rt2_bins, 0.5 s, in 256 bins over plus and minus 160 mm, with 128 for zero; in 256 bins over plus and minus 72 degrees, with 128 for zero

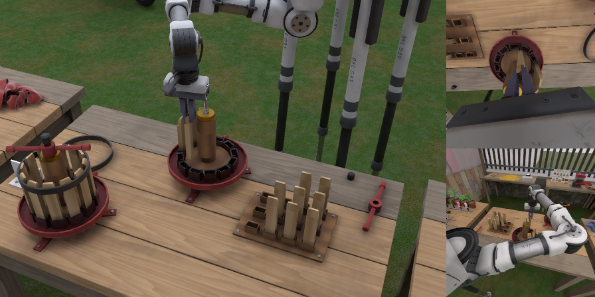R 729 79 252, 0 1 -100, 63 -78 0, 8. Base. Camera 1329 1016 1016, -48 -62 -62, -79 61 -1

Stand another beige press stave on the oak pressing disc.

0 130 95 114 128 128 156 255 128 128 128
